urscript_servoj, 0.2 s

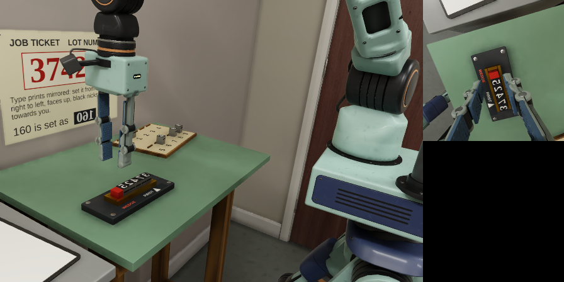R joints -77 44 -58 98 41 62 97, 437 306 122, 1 0 -100, 100 -3 1, 36. Torso joints 367. Base. Camera 8 758 377, 42 -84 -33, -87 -48 10
servoj([-1.3483, 0.7646, -1.0147, 1.7030, 0.7222, 1.0875, 1.7013])
rq_move(188)
set_torso([0.367])
set_base([0.000, 0.000, 0.0000])

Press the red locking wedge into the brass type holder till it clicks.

servoj([-1.3506, 0.7612, -1.0215, 1.6952, 0.7164, 1.1010, 1.7057])
set_torso([0.365])
